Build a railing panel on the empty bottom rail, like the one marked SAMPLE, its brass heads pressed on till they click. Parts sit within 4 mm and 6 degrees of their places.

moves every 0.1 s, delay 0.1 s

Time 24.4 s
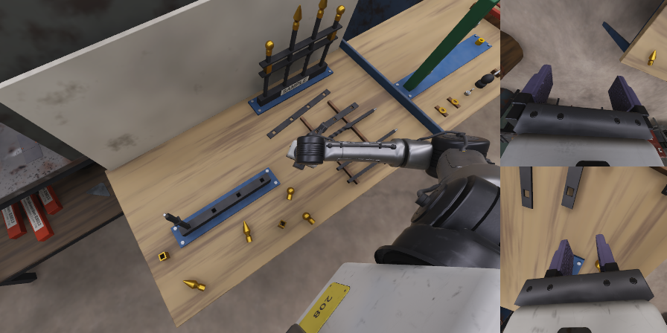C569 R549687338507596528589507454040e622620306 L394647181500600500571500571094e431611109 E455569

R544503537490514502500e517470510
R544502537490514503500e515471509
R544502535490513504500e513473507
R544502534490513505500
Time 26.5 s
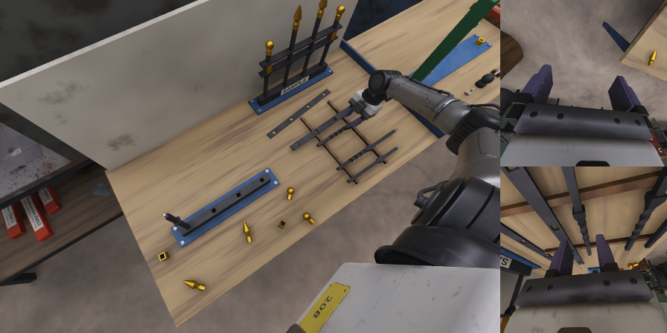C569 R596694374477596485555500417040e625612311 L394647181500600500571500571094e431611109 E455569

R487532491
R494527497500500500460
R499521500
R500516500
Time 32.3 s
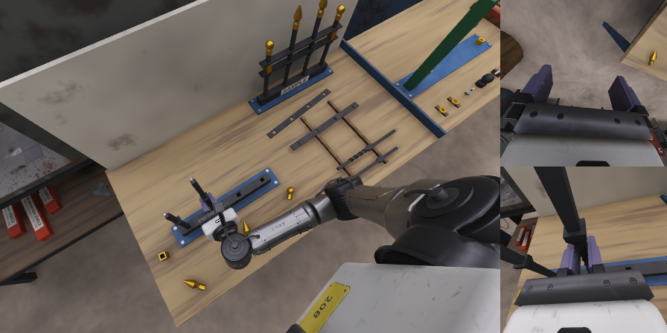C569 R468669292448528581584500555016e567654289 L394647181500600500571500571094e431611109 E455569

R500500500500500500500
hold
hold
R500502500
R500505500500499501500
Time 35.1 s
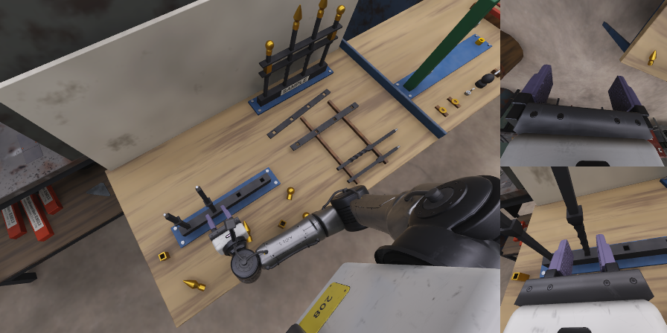C569 R477677282451533581586500552041e573656281 L394647181500600500571500571094e431611109 E455569

R520500505487512493500
R521502507486512493500
R524503509485512493500
R528503511485513493500
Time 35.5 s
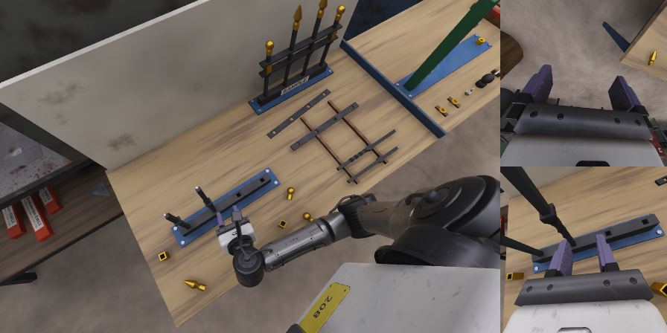C569 R487677284469553579593500536041e577657277 L394647181500600500571500571094e431611109 E455569

R532504514486513494500
R535505515486512495500
R538505517485512495500
R541505518485512496500
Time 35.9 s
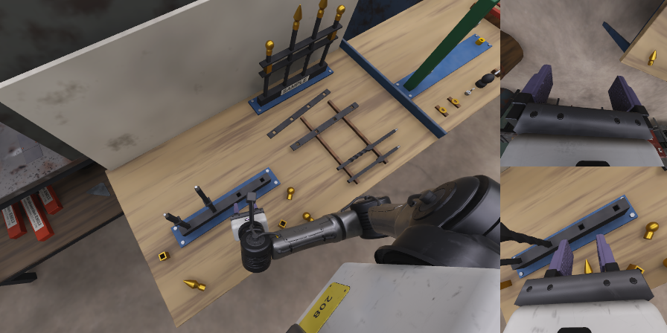C569 R499679290485569571598499522041e583656276 L394647181500600500571500571094e431611109 E455569

R543506520485512497500
R545507521486512498500
R547507522486512499500
R549506522486512499500
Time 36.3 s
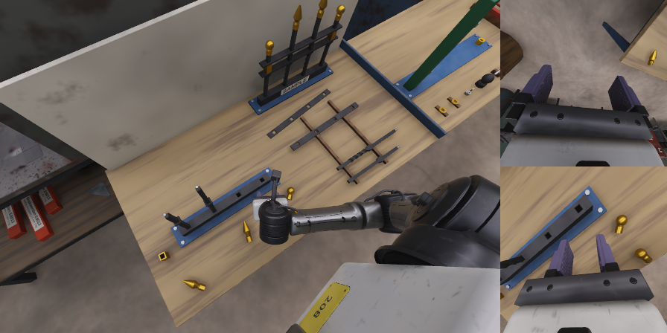C569 R520682299500585553600498502041e601649280 L394647181500600500571500571094e431611109 E455569

R551506524485512500500
R551506524486512501500
R551506525486512502500
R551506524486512502500
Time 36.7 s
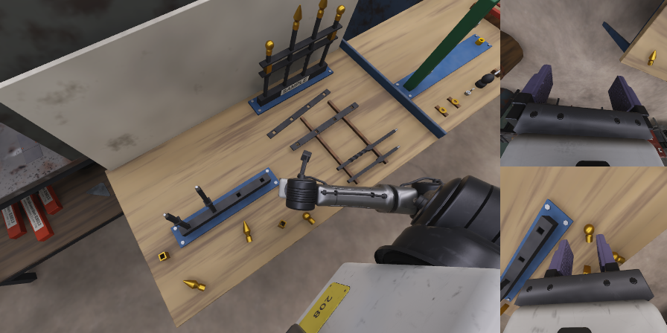C569 R541684309507594534599498486041e619637284 L394647181500600500571500571094e431611109 E455569

R551505525487512502500e538463507
R551505525487512502500e535463504
R551504524487512504500e532462503
R550504525488513505500e528463501
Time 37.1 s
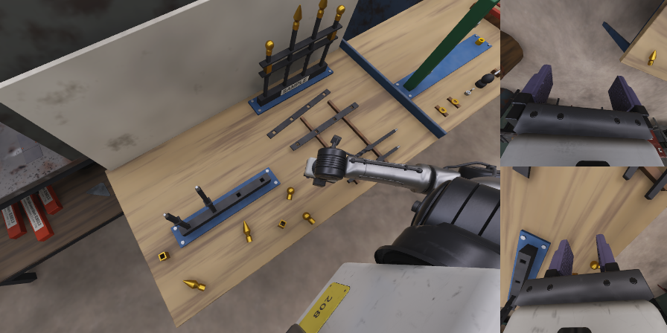C569 R562686320507599514595498469041e634621287 L394647181500600500571500571094e431611109 E455569

R550503525488513505500e523468499
R549503525488513505500e518473497
R548503526489514506500e514480496
R548502526490515506500e510485495
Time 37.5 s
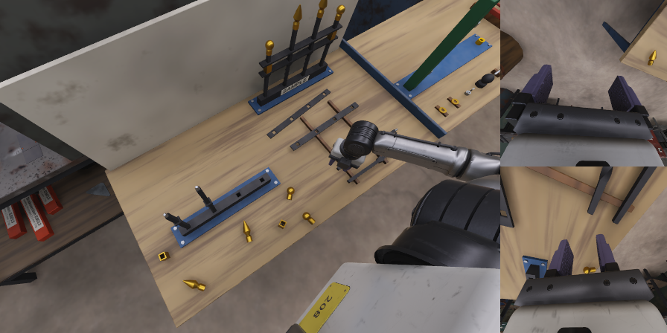C569 R583688331500600496587499451041e642609286 L394647181500600500571500571094e431611109 E455569

R545502525491515506500e506492495
R543501524491515507500
R540501523492516507500
R538501523494517506500
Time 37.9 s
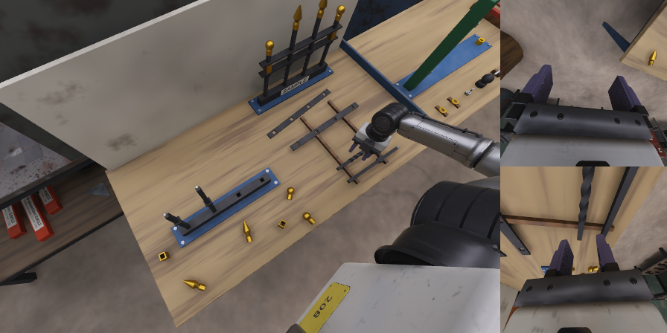C569 R599688340489598486577499436041e644607284 L394647181500600500571500571094e431611109 E455569

R534502522496517505500
R530504520498516504500
R522506516499513502500
R515508511500508501500
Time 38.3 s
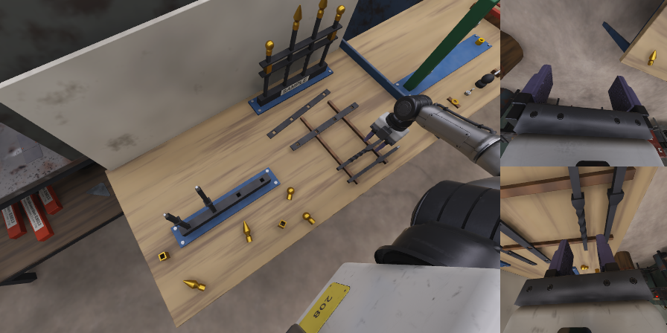C569 R614690349478596484558500418041e642609285 L394647181500600500571500571094e431611109 E455569

R507506506500504500500
hold
R500500500
hold
R499500499
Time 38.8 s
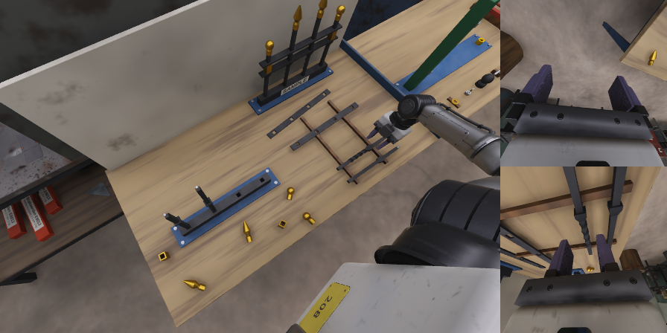C569 R616691351477596485555500416041e641610286 L394647181500600500571500571094e431611109 E455569

R495504496
R490510493500499500500
R484522490
R482531489
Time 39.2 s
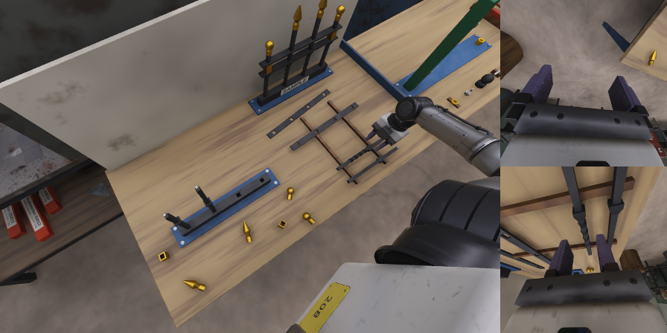C569 R613694349477596485555500417041e640613285 L394647181500600500571500571094e431611109 E455569

R487533491
R494527496500499500460
R499521499
R501516501500500500500
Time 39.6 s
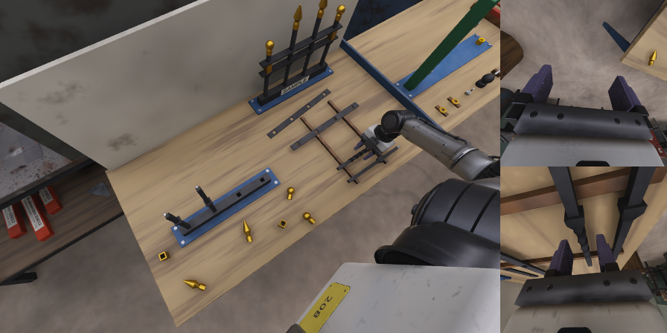C569 R608707346477596485556500417041e635620286 L394647181500600500571500571094e431611109 E455569

R501509500
R500503500
hold
hold
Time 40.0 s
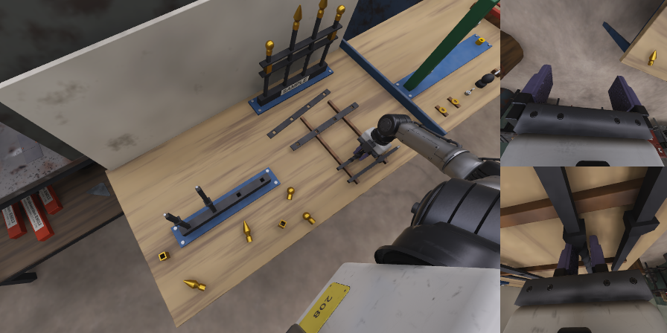C569 R608710346477596485556500417016e634621286 L394647181500600500571500571094e431611109 E455569

hold
R500499500
R500495500
R500489500
R501480501
